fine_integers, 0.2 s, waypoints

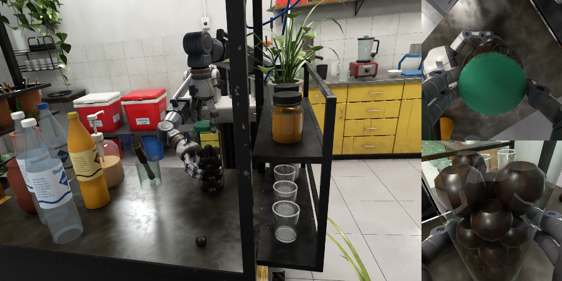R 633 -60 978, 55 76 -35, 81 -59 1, 80, tips 0 -48 145, 12 49 147, -12 49 147. L 634 -59 1132, 0 -1 -100, 76 65 -1, 68, tips 0 44 146, 12 -41 147, -12 -40 147. Camera 1443 102 1404, -91 -17 -37, -14 99 -9
63274,-6000,97784,-19813,-10174,-13851,7955,0,-4767,14537,1151,4913,14669,-1151,4883,14670,63434,-5893,113217,13190,28490,-117,6801,0,4443,14557,1152,-4091,14654,-1151,-4046,14656

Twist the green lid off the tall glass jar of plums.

63241,-6051,97860,-19807,-10155,-13848,6505,0,-1490,13953,1152,2342,14461,-1151,2208,14434,63437,-5851,113270,12192,28942,-117,5301,0,1155,13756,1152,-1435,14151,-1151,-1396,14152
